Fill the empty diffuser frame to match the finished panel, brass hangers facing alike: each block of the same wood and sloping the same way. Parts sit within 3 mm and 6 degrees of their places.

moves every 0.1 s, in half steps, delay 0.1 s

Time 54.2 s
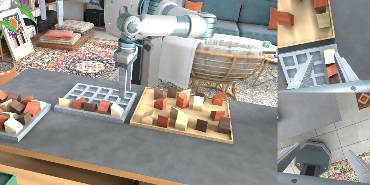C528 R400593599500600500423500564128e350544665 L501626490500600499472499404056e576566532

L628498567502518499500
L628512567502518499500
L625524566502518499500
L612536560502518499500
L594542550502516499500
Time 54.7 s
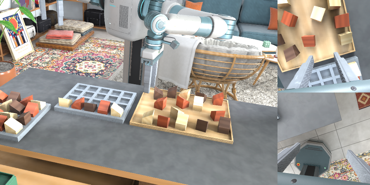C528 R400593599500600500423500564128e350545665 L523628501499600499462499407056e595570542

L567540536502514499500
L542532523502512499500
L523518514
hold
L503502505500502500500
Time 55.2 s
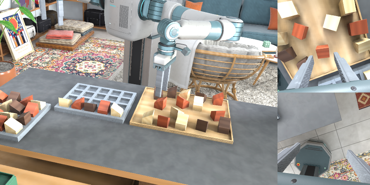C528 R400593599500600500423500564128e350545665 L534635507500600500454500411056e607574551

hold
L499498503
hold
L499498503
L499510503
L501524502500502500500
L501546502
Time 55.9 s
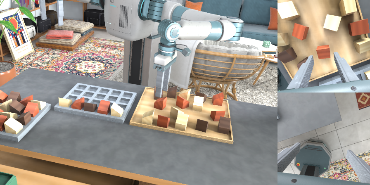C528 R400593599500600500423500564128e350545665 L535635507500600500454500411056e607574551

L501558502
L501558502
L501544502
L499526503
hold
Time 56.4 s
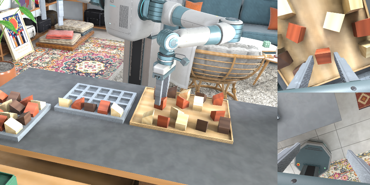C528 R400593599500600500423500564128e350545665 L535646507500600501453501412056e607575551

hold
hold
L499498503499500498471
hold
hold
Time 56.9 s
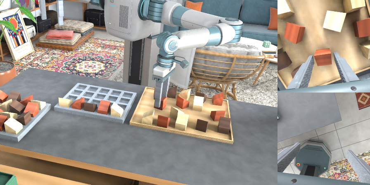C528 R400593599500600500423500564128e350545665 L535647507500600500453500412039e607575551

hold
hold
hold
L501480502
L501460502
L499422503
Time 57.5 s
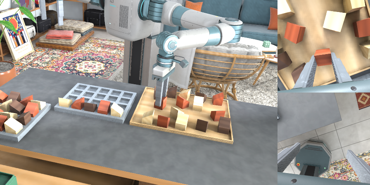C528 R400593599500600500423500564128e350545665 L535646507500600500453500412039e607575551

L495394503500502500500
L470384505500512500500
L438394506500522500500e450470461
L401424507500536500500e425464443
L376452508500544500500
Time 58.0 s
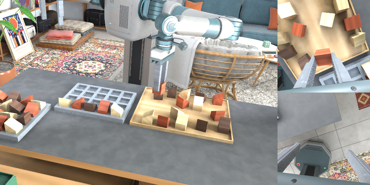C528 R400593599500600500423500564128e350545665 L527626507500600500445500416039e602571547

L363476510500550500500
L356488511500552500500
L355494509500552500500
L354496510498554501500
L353498509498554501500
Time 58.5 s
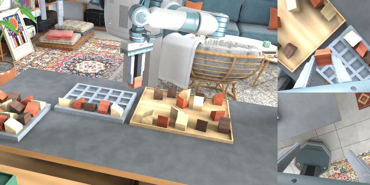C528 R400593599500600500423500564128e350545665 L500624508501600500420501440039e581566534

L353498509498554501500
L353498509499552503500e364486459
L354498510501554502500e364488466
L354500510499554503500e361488473
L354502510498554501500e358494480
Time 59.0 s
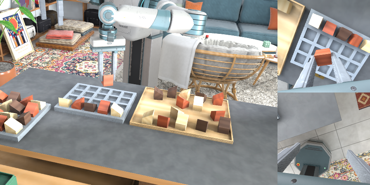C528 R400593599500600500423500564128e350544665 L475624509500600501405500469039e560564527

L355508509498552501500e358498487
L360516509498552501500e359504493
L374526510498552501500
L395534509498552501500
L424532507498544501500
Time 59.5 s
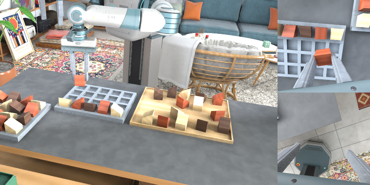C528 R400593599500600500423500564128e350544665 L448627510501600501400501504039e534563524

L451526504498534501500
L473516502
hold
hold
L499498503
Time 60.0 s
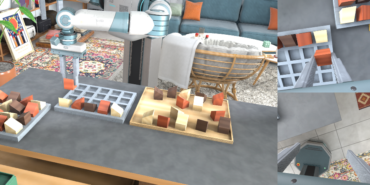C528 R400593599500600500423500564128e350544665 L439632510500600500402500522039e524566524

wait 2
L502510503
L503524505500502500500
L503546505
L503560505
L502560503
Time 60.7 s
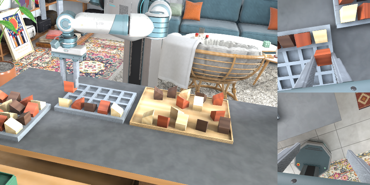C528 R400593599500600500423500564128e350544665 L439636510500600500403500523039e524568524

L501550502
L501538502
L501528502
L501522502e498508501
L501518502
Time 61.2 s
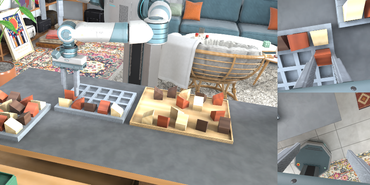C528 R400593599500600500423500564128e350544665 L440645511500600500403500523039e524573524

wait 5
L501500502
hold
hold
L501500502500500500510
L501500502500500500504
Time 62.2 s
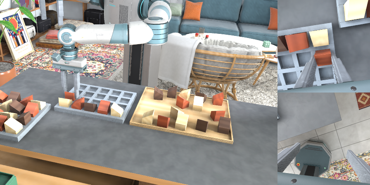C528 R400593599500600500423500564128e350544665 L440647510500600500403500523039e524574524

hold
L499498503
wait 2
L501482502
L501462502
L501424502
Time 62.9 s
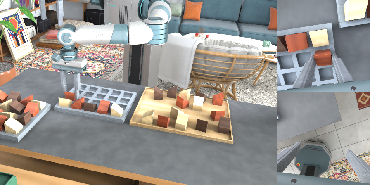C528 R400593599500600500423500564128e350544665 L440647510500600500403500523043e524573524

L507396500
L536388494
L572400484500500500513e558454499
L608432473e593468499
L633460467
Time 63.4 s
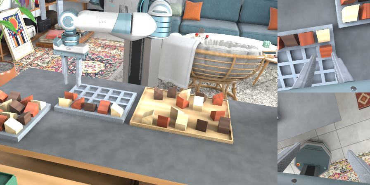C528 R400593599500600500423500564128e350545665 L445629509500600500403500523043e532565524

L644482463
L647492463502502499500
L647496463
L647498463
L647498463499502498500e617506526
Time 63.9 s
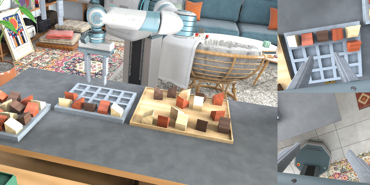C528 R400593599500600500423500564128e350545665 L470626502499600500403499524056e552565525

L648498462
L647498463499502498500
L648498465
L647498463500502500500
L647498463500502500500
